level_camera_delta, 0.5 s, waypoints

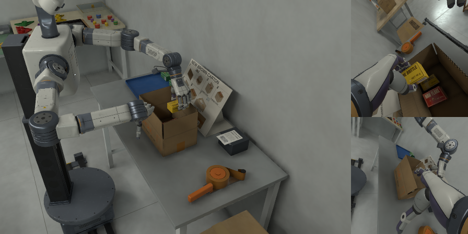R -148 871 1122, 1 98 17, 7 -17 98, 96, tips 15 -36 106, 21 130 107, 4 131 108, -13 130 104, -31 125 83. L 14 908 1336, -4 100 6, -47 -7 88, 44, tips 15 -16 124, 21 -75 125, 4 -75 125, -13 -74 122, -28 -73 109. Base. Camera 1154, 0 59 80, 100 0 0

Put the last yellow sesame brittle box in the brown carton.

R500499502t500500500i500500500m500500500r500500500l500500500 L501625504500499499485t499477495i500512498m500507499r501504499l500501500 B500500500
